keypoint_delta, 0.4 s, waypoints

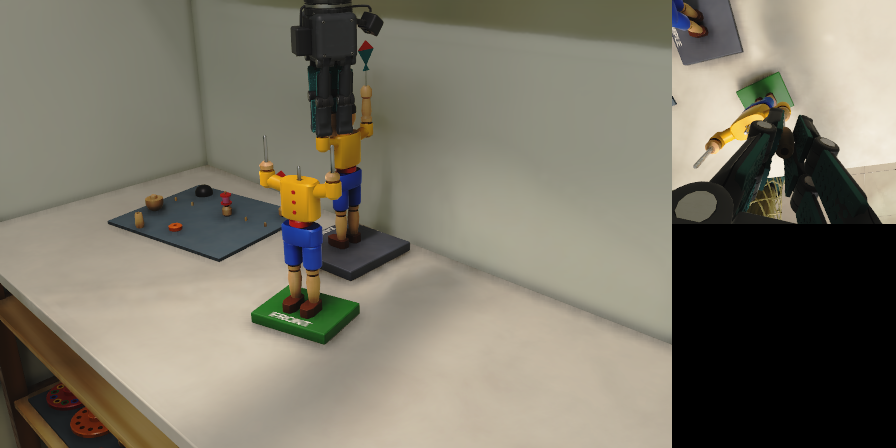R -14 261 981, 0 100 -1, 30 0 -95, 13. Base. Camera 598, -1 39 92, 100 3 0

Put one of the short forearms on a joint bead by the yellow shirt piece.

R500508502502500495498500505 B500500500
